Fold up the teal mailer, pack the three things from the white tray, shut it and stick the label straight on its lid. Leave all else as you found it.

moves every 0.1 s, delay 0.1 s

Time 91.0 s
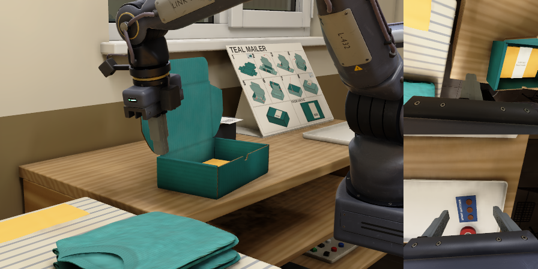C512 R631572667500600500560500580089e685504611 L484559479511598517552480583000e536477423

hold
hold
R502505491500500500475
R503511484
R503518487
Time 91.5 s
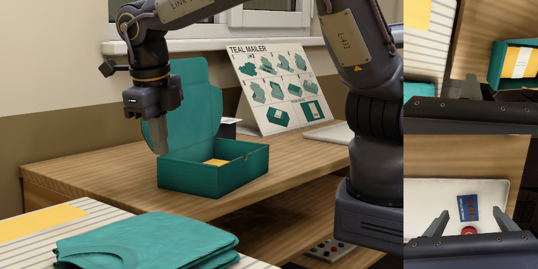C512 R631573665500600500560500580089e686503611 L484559479511598517552480583000e536477423

R501522494
R500520499
R501514500
hold
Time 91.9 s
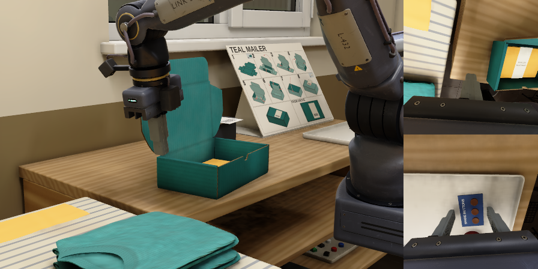C512 R631581663500600500560500580064e687505610 L484559479511598517552480583000e536477423

R501501499
hold
R500499499500500500482
hold
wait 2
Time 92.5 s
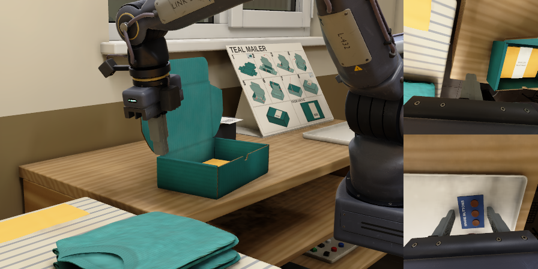C512 R631583663500600500560500580064e687506611 L484559479511598517552480583000e536477423

hold
hold
R501496499e502502499
R501491499500500501496
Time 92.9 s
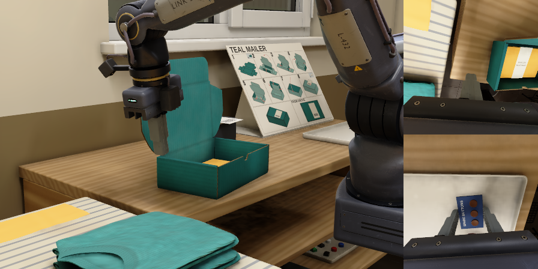C512 R631582663500600500560500580049e687506611 L484559479511598517552480583000e536477423

R501480499
R501465500
R500467499
R500481499
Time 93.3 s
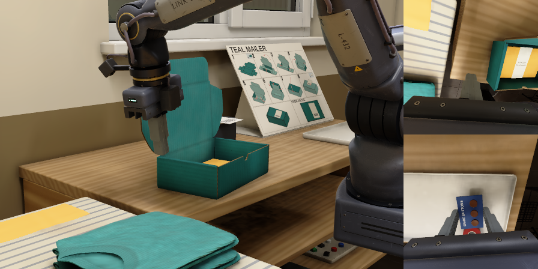C512 R632573663499600500560500580049e687503609 L484559479511598517552480583000e536478423

hold
R501499500
hold
R492492490e499497499
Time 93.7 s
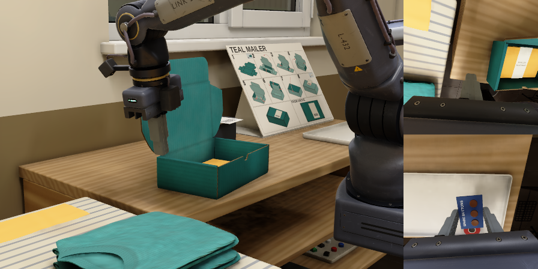C512 R632570663499600500560500580049e687500608 L484559479511598517552480583000e536478423

R478478473500499500500e496486494
R464471458e491477492
R457475451500498500500e486477495
R453484448e482481499
